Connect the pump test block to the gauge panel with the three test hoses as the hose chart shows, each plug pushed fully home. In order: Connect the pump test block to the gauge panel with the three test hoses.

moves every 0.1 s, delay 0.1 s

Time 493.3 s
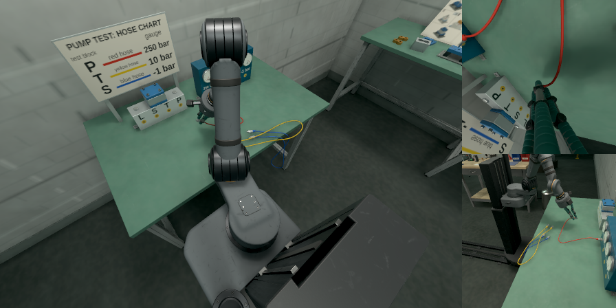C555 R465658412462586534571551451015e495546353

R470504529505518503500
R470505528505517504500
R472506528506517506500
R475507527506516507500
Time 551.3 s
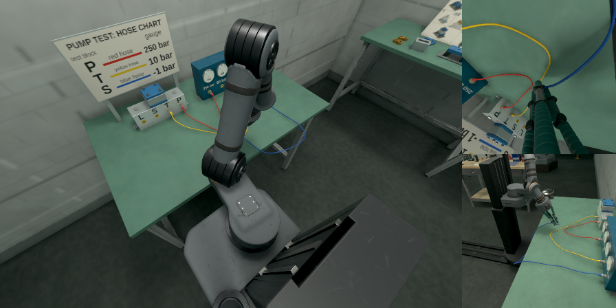C555 R500659399468588534569547445015e508544344

R447499505501506498500
R447499506502506499500
R447500506502506500500
R447501506503506501500
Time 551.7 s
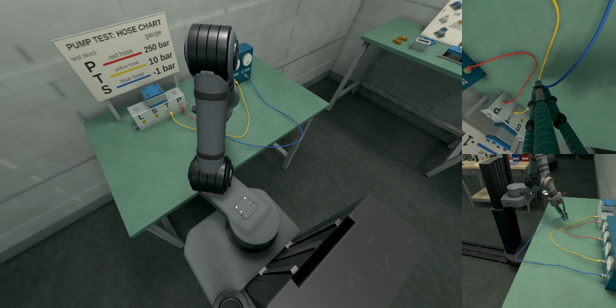C555 R476659401475589538565544438015e490544340

R448501507503505501500
R447501508504505502500
R447502509504505504500
R448502509505505505500
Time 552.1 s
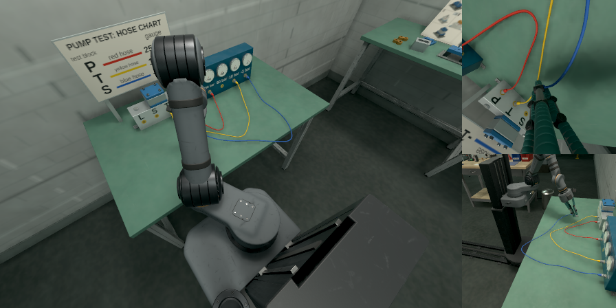C555 R452660404477587543559548435015e474548337

R448502511505505505500
R448503512506505506500
R452504514506504508500
R458505514507504509500
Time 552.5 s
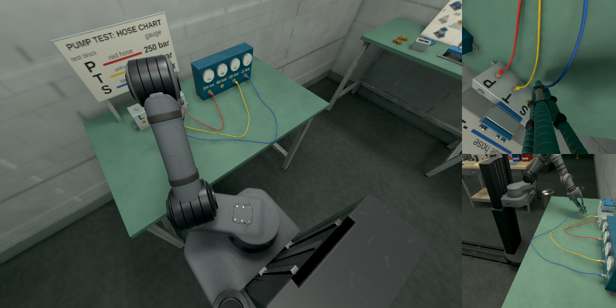C555 R429662408475583550550556433015e461556334

R467505515507503510500
R477505514506503509500
R490502509
R498500504502500502500
